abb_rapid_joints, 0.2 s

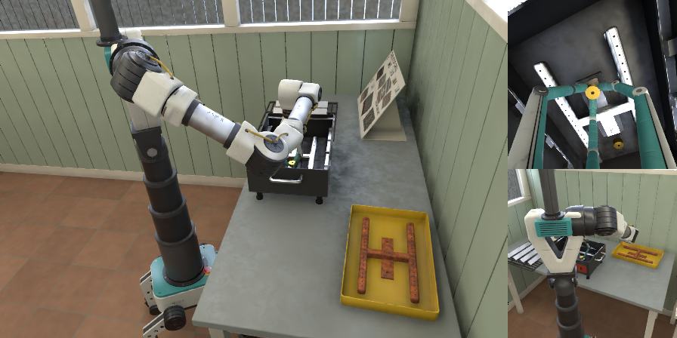R joints 51 31 -62 93 -122 96 134, 489 -74 88, 0 0 -100, -13 99 0, 21, tips 0 -17 198, 15 9 199, -13 9 198. Torso joints 455. Base. Camera 73 -1204 908, 19 80 -57, 95 -28 -9
MoveAbsJ [51.4,31.2,-62.4,93.2,-122.4,95.7,134.4], vmax, fine, tool0;
g_MoveTo 20.8;
Set_thumb [0.0,-17.0,198.0];
Set_index [15.1,8.7,198.6];
Set_middle [-13.2,9.1,198.1];
Set_torso [455.5];
Set_base [0.0,0.0,0.0];

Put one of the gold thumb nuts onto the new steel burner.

MoveAbsJ [50.7,31.1,-61.8,93.3,-122.9,95.9,139.4], vmax, fine, tool0;
g_MoveTo 7.4;
Set_thumb [0.0,-15.6,197.5];
Set_index [12.1,7.2,197.6];
Set_middle [-10.2,8.1,197.2];
Set_base [-0.1,-0.1,0.0];
